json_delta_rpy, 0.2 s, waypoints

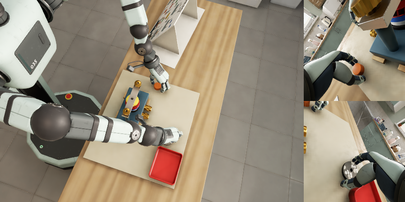R 641 -71 22, -1 1 -100, 80 60 0, 64, tips 13 1 104, 20 77 105, 5 77 105, -8 34 55. L 538 140 22, 0 -1 -100, -94 34 -1, 42, tips 12 -12 104, 20 -67 105, 5 -66 105, -9 -34 55. Base. Camera 624 -369 936, -9 42 -90, 95 31 5

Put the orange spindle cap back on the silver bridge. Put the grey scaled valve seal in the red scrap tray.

{"right": {"position": {"x": 0.2, "y": -0.6, "z": -0.7}, "rotation": {"roll": -0.1, "pitch": 0.1, "yaw": -0.1}, "grip": 0.72, "thumb": {"thumb_x": 0.0, "thumb_y": 4.0, "thumb_z": 0.0}, "index": {"index_x": 0.0, "index_y": -3.5, "index_z": 0.0}, "middle": {"middle_x": 0.0, "middle_y": -3.5, "middle_z": 0.6}, "ring": {"ring_x": 0.0, "ring_y": -0.2, "ring_z": -0.6}}, "left": {"position": {"x": -1.1, "y": 0.0, "z": -2.8}, "rotation": {"roll": 0.0, "pitch": 0.1, "yaw": 0.0}, "grip": 0.46, "thumb": {"thumb_x": 0.0, "thumb_y": -3.5, "thumb_z": 0.0}, "index": {"index_x": 0.0, "index_y": 3.5, "index_z": 0.0}, "middle": {"middle_x": 0.1, "middle_y": 2.9, "middle_z": -0.1}, "ring": {"ring_x": 0.0, "ring_y": 0.0, "ring_z": -0.6}}}
